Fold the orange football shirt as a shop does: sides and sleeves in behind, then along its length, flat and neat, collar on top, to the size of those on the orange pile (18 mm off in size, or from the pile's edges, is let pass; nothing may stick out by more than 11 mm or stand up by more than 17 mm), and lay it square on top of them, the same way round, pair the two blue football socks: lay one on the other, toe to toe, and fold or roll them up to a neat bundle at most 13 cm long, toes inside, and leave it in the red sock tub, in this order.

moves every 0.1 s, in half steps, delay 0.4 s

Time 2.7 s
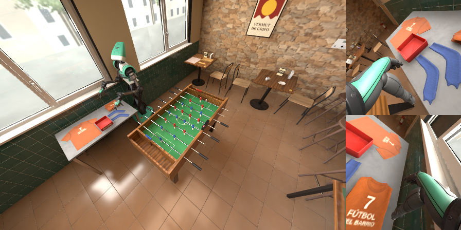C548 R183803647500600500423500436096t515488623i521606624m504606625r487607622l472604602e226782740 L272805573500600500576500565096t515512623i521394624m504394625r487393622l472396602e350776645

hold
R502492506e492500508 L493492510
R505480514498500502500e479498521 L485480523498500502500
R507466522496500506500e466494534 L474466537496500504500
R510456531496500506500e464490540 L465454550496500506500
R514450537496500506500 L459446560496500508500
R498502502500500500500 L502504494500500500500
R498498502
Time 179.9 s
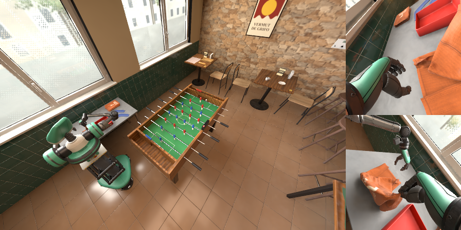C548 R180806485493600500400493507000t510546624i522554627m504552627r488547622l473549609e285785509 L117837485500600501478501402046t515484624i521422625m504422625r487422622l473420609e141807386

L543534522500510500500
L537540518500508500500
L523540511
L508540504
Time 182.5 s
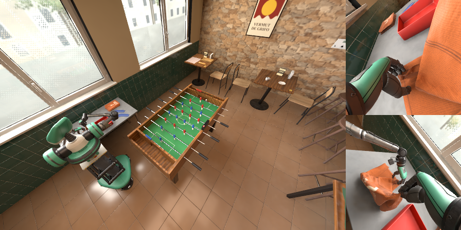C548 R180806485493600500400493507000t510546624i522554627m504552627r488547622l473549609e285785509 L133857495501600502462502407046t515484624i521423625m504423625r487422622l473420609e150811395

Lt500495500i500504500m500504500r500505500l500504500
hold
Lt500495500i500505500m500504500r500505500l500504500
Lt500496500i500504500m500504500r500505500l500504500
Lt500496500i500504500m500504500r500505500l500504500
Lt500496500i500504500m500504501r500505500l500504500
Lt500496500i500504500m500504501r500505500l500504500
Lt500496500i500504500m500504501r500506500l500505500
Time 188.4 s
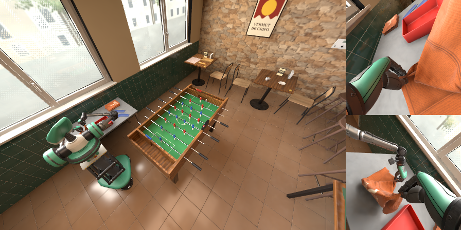C548 R179800485491600501401491511000t510546624i522554627m504552627r488547622l473549609e282784510 L132848497501600502464502407001t515460625i521444627m504443625r487452622l472450610e149808396

R496468502500506504500 L494448508502496500500
R494466504500506504500 L493446510504492498500
R494466504502506506500 L492446508506488498500
R496466502502508508500 L490444505508486498500
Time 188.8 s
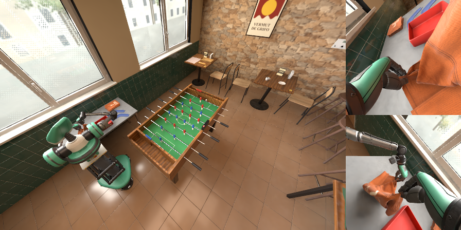C548 R178795485488599502402488513000t510546624i522554627m504552627r488547622l473549609e281783511 L130839498501600504467504406001t515460625i521444627m504443625r487452622l472451610e147805397

R496466502503508510500 L488444503510486501500
R496466504503508510500 L488444501510486501500
R494466504504508508500 L486446499510484499500e481490487
R494466504502508508500 L484448497510484499500e475484483
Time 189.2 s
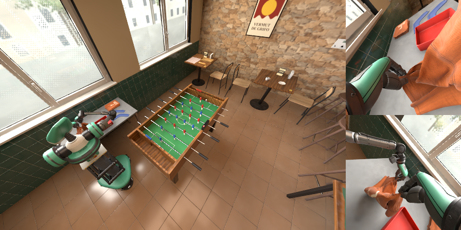C548 R177787486484599503403484518000t510546624i522554627m504552627r488547622l473549609e278781512 L129826501501600508474508404001t515460625i521444627m504443625r487452622l472451610e145802397

R494468504502508508500 L482450497508486498500e479484485
R496468506504508508500 L482448497508486498500m501513494e479482485
R496470506504508508500 L482452495508486498500e477482483
R494470504502506508500 L482454495510486499500e483484485
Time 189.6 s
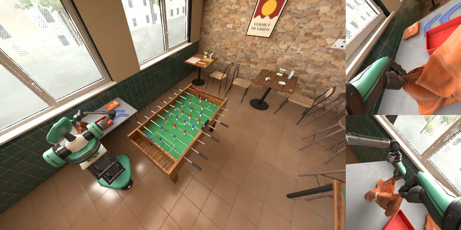C548 R176780487478597507406477524000t510546624i522554627m504552627r488547622l473549609e275780512 L126814501500599515485515402001t515459624i521444627m504443625r487452622l472451610e142800394

R494474504502506508500 L482456493508488498500
R496474506502506508500 L484458493508488500500
R496476504502506506500 L484464495506490500500
R496478504502504506500 L484468495506490500500
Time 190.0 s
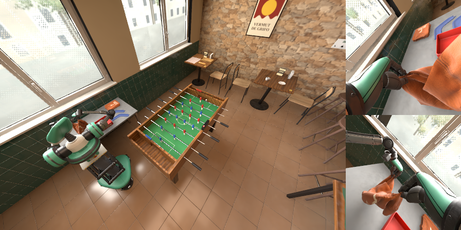C548 R174773488472596510409471529000t510546624i522554627m504552627r488547622l473549609e273779513 L122804501499598522496522402001t515459624i521444627m505443626r487452622l472451610e137796391

R496482504502504506500 L486470495506492498500
R496484504502504504500 L488476495504492498500
R498486502502504502500 L492480496504494500500
R500492502500502502500 L496488498
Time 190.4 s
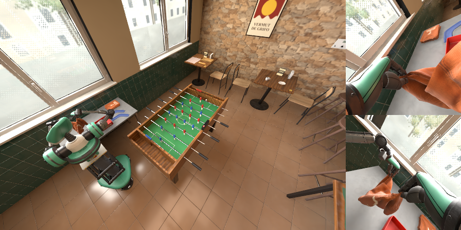C548 R173768489468594512412466532000t510546624i522554627m504552627r488547622l473549609e271778513 L118795500498596527504527404001t515459624i521444627m506443626r487452622l472451610e136795390

hold
hold
R500500500
hold
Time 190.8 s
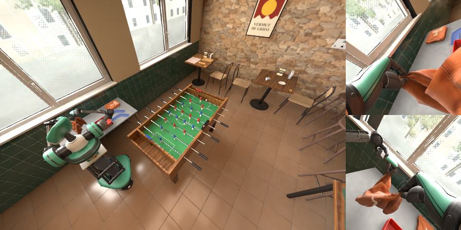C548 R172765490466593514414463534000t510546624i522554627m504552627r488547622l473549609e270777514 L116790499497595530509531405001t515459624i521444627m506443626r487452622l472451610e135794389

hold
L500498500
hold
hold
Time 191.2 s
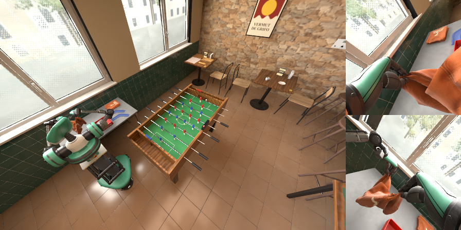C548 R172764491465593514414462534000t510546624i522554627m504552627r488547622l473549609e270777514 L116790499497595530509530405001t515459624i521444627m506443626r487452622l472451610e135794389

hold
hold
hold
hold
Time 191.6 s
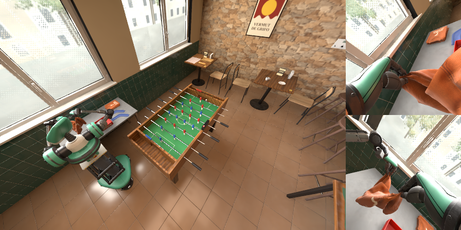C548 R172764490465593514414462534000t510546624i522554627m504552627r488547622l473549609e270777513 L116790499497595530509530405001t515459624i521444627m506443626r487452622l472451610e135794390

hold
hold
hold
R500496502500502500500 L496492494502496500500
R500494504502502502500 L493484488504494500500
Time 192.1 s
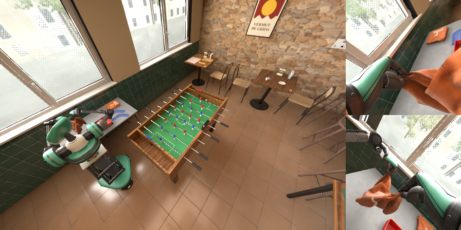C548 R172764490465593514414462534000t510546624i522554627m504552627r488547622l473549609e270777513 L116790499497595530509530405001t515459624i521444627m506443626r487452622l472451610e135794390

R500492504502504504500 L489480483504492502500
R500490506502504504500 L487478481504490502500
R500488508502504504500 L487474477504488502500
R499488510502504504500 L487472473506488502500
R499488510504506504500 L483468471506486502500
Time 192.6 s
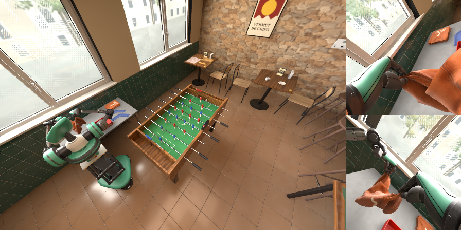C548 R172764491464592515415461535000t510546624i522554627m504552627r488547622l473549609e270777514 L114788497495595532512533406001t515459624i521444627m506443626r487452622l472451610e135794388

R499486510504506504500 L484466469508484502500
R499486512504506506500 L484464465508484502500
R499486514504508506500 L484466463508484502500
R497488514504508506500 L484466461508482502500
